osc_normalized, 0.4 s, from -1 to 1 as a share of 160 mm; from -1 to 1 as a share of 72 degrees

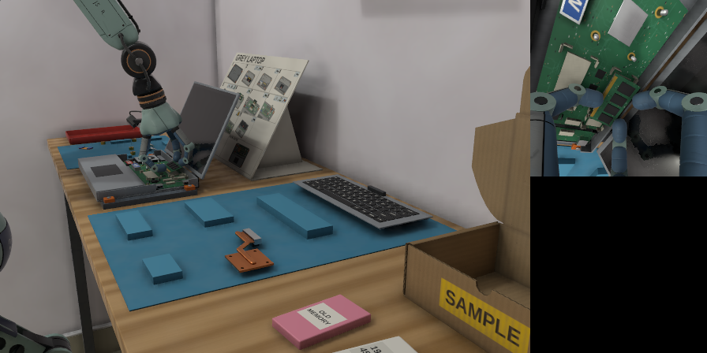R 411 -41 33, 25 -1 -97, 97 1 25, 35, tips 0 -28 134, 22 13 132, -20 13 132. Base. Camera 99 -1183 345, 41 87 -28, 90 -43 -2

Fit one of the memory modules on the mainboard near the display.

[-0.003, -0.002, -0.041, 0.000, 0.000, 0.000, 0.71, 0.000, 0.000, 0.000, 0.000, 0.000, 0.000, 0.000, 0.000, 0.000, 0.000, 0.000, 0.000]
